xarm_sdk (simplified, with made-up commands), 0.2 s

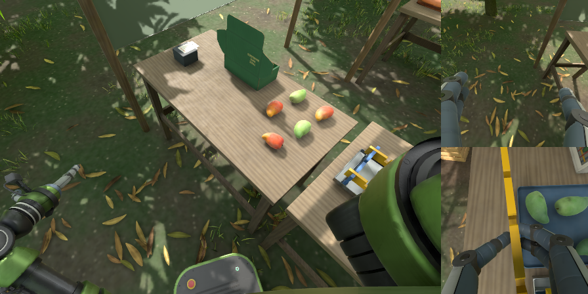R 33 -991 168, -51 -20 -83, -45 89 6, 6, tips 0 -11 144, 12 11 146, -12 11 146. L 472 385 244, 77 28 -58, 34 -94 0, 126, tips 0 75 145, 12 -74 147, -12 -74 147. Base. Head -16 57. Camera 101 -21 808, 53 -15 -84, -27 -96 0
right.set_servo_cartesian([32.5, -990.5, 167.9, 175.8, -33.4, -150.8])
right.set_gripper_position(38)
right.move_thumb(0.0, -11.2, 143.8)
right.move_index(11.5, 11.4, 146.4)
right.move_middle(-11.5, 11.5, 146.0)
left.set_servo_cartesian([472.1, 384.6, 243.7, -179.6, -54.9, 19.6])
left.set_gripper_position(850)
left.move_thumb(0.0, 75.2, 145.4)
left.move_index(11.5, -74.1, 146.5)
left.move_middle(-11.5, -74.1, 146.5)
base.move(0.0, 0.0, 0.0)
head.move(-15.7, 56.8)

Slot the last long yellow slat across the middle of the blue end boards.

right.set_servo_cartesian([31.7, -990.9, 168.0, 175.9, -33.3, -150.8])
right.set_gripper_position(0)
right.move_thumb(0.0, 11.2, 131.4)
right.move_index(11.5, -10.5, 135.4)
right.move_middle(-11.5, -8.5, 136.0)
left.set_servo_cartesian([471.3, 384.2, 244.1, -179.6, -55.0, 19.6])
base.move(30.2, 42.9, 3.9)
